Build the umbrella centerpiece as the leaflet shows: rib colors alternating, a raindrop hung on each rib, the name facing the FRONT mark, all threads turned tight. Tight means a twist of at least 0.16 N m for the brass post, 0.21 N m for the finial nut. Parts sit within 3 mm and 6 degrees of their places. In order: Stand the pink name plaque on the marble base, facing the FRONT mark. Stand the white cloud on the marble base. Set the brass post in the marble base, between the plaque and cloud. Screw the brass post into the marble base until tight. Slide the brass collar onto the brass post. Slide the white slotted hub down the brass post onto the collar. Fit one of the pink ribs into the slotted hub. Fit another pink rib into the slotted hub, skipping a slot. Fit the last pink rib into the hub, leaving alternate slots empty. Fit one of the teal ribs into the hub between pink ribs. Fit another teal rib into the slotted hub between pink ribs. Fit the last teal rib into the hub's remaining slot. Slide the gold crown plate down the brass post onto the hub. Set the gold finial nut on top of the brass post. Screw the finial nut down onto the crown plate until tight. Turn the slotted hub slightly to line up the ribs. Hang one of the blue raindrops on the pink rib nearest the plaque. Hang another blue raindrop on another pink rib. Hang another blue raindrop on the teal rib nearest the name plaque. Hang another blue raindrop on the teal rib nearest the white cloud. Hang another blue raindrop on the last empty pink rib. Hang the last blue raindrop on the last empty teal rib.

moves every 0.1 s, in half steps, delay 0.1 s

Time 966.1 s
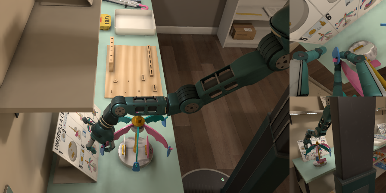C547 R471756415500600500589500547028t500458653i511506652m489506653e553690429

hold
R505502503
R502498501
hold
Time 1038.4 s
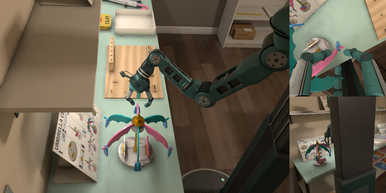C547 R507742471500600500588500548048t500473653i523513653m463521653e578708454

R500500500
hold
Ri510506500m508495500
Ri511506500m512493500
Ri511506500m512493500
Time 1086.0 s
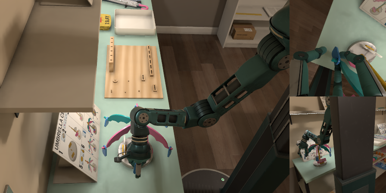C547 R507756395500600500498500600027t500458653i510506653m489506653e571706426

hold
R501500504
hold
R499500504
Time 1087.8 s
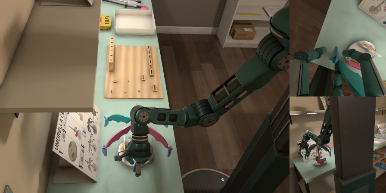C547 R507756397500600500498500600044t500458653i521512653m478513652e571706427

hold
hold
R500488500
R500474500
R500452500
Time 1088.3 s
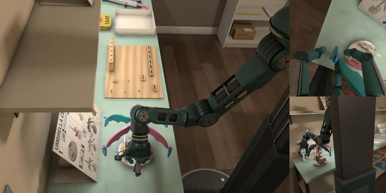C547 R507755397500600500497500600047t500458653i523514653m476514653e571706427

R501436498
R505420490
R513410480502500499500
R527414463
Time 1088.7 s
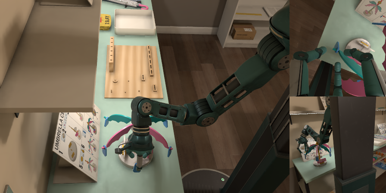C547 R508741395499600500498500600047t500458653i523514653m476514653e569705426

R534426452
R530450460
R520468475
R509486489
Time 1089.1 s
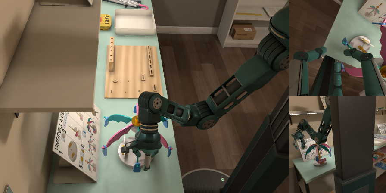C547 R514727387499600501498499600047t500458653i523514653m476514653e568703421

hold
hold
hold
hold
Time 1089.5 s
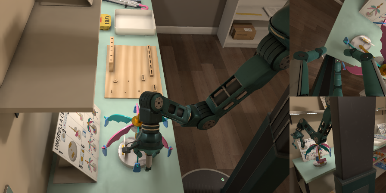C547 R514726387500600501498499600047t500458653i523514653m476514653e568703420

Rt500478500i512507501m487507501
Rt500483501i518511503m482511503
Rt500485501i518511503m482511503
Rt500492501i519511501m481511501
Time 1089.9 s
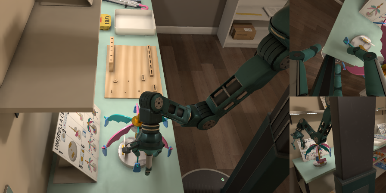C547 R514726386500600501498499600077t500441654i535520655m464521655e568703420

Rt500493501i519511499m481511499
Rt500492501i519511498m481511498
Rt500492500i515509498m486508498
Rt500492500i511506499m490506499
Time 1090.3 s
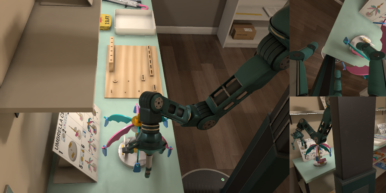C547 R514726386500600501498499600116t500432655i557533655m443533655e568703420

Rt500492499i508505499m493504499
Rt500492499i507504499m494504499
Rt500492499i507504499m494504499
Rt500493499i506504499m494503500
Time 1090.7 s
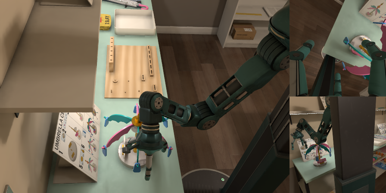C547 R514726386500600501498499600138t500422654i567539654m433538653e568703420

Rt500494498m495503499
Rt500497499
hold
hold
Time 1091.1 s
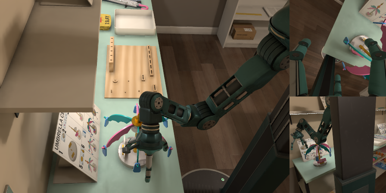C547 R514726386500600501498499600148t500416652i573542653m428542653e568703420

hold
hold
hold
hold
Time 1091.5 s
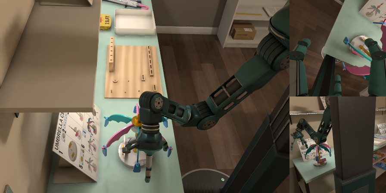C547 R514726386500600501498499600148t500415653i573542653m428542652e568703420

hold
hold
hold
hold
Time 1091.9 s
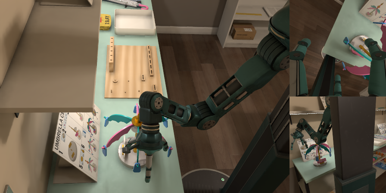C547 R514726386500600501498499600148t500415653i573542653m428542652e568703420

done
